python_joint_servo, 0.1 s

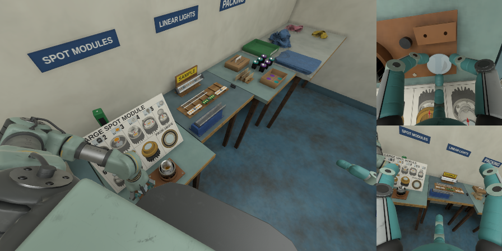R joints 16 29 31 132 -105 102 -130, 386 -219 485, 43 90 -8, 87 -44 -22, 142, tips 0 -82 147, 71 41 147, -71 41 147. L joints 33 68 -91 126 57 -75 97, 220 324 28, 0 0 -100, -100 -6 0, 42, tips 0 29 146, 25 -14 146, -25 -14 146. Torso joints 485. Base. Head 25 50. Camera 94 33 757, 58 27 -77, 42 -91 0
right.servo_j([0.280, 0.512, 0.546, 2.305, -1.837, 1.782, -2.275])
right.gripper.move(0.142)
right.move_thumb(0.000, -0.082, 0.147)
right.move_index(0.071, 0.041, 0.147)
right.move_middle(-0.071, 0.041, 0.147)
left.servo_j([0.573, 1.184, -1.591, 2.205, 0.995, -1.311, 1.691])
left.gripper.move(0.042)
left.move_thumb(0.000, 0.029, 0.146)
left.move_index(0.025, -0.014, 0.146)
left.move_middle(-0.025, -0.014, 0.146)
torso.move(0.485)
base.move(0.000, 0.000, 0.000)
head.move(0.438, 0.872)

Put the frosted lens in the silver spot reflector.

left.servo_j([0.576, 1.188, -1.590, 2.215, 1.001, -1.318, 1.694])
left.gripper.move(0.027)
left.move_thumb(0.000, 0.025, 0.145)
left.move_index(0.021, -0.012, 0.144)
left.move_middle(-0.020, -0.012, 0.144)
